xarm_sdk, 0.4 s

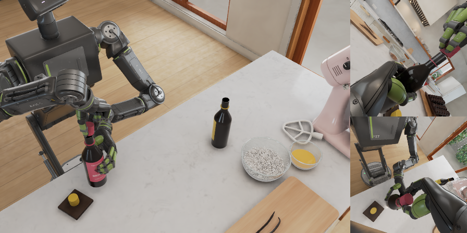R 487 -120 310, 7 -24 -97, -46 85 -24, 22, tips 15 27 124, 25 66 125, 7 64 125, -11 43 56, -22 42 51. L 484 -140 166, 35 -94 2, -94 -35 -3, 52, tips 15 -17 124, 19 -84 125, 3 -83 125, -13 -84 121, -29 -85 109. Camera 1150 -375 1044, -53 46 -71, 65 76 1
right.set_servo_cartesian([486.6, -119.9, 309.6, -166.1, -2.9, -152.4])
right.set_gripper_position(197)
right.move_thumb(14.6, 27.5, 124.1)
right.move_index(25.0, 65.7, 125.4)
right.move_middle(6.5, 63.7, 124.9)
right.move_ring(-10.5, 42.6, 56.0)
right.move_little(-22.0, 41.6, 51.4)
left.set_servo_cartesian([484.0, -139.9, 165.6, -59.7, -87.8, 170.3])
left.set_gripper_position(460)
left.move_thumb(14.8, -16.7, 124.2)
left.move_index(19.5, -84.0, 125.4)
left.move_middle(3.3, -83.3, 125.3)
left.move_ring(-13.1, -83.8, 121.4)
left.move_little(-28.6, -84.6, 109.2)

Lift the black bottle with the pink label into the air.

right.set_servo_cartesian([489.6, -126.1, 303.5, -169.3, -2.8, -152.3])
right.set_gripper_position(65)
right.move_thumb(19.5, 56.5, 113.1)
right.move_index(21.3, 46.1, 118.4)
right.move_middle(5.6, 52.9, 119.6)
right.move_ring(-10.7, 42.9, 55.7)
right.move_little(-21.3, 40.8, 52.0)
left.set_servo_cartesian([484.4, -140.6, 166.3, -63.7, -87.8, 174.2])
left.set_gripper_position(328)
left.move_thumb(18.9, -69.7, 101.2)
left.move_index(20.0, -54.3, 119.5)
left.move_middle(4.5, -62.7, 121.0)
left.move_ring(-12.4, -76.1, 120.7)
left.move_little(-26.7, -81.6, 109.3)
